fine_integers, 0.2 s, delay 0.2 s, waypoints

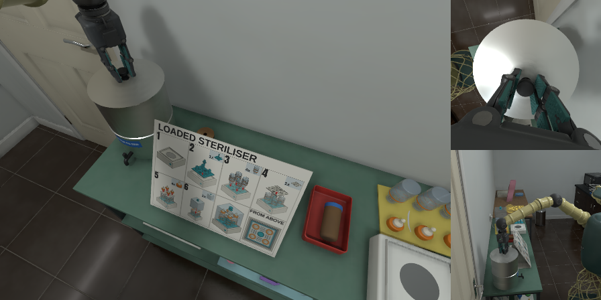R 866 180 314, -1 0 -100, 94 -35 -1, 30. Camera 537 -348 715, 49 28 -83, 49 -87 0
86639,18018,31371,-25749,-17937,165,2952

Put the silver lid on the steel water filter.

86603,18067,31439,-25767,-17946,206,6470
